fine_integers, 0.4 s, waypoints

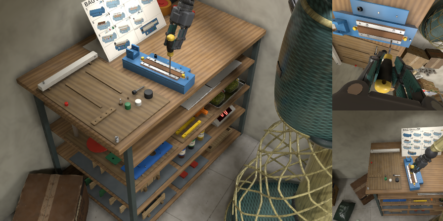R 548 -344 220, 30 32 -90, -75 66 -2, 31. Base. Camera 601 1131 1276, -1 -71 -70, -100 1 0
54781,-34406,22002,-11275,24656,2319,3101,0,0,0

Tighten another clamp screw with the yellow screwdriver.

54309,-33916,21768,-6621,26257,1351,0,5,1,0
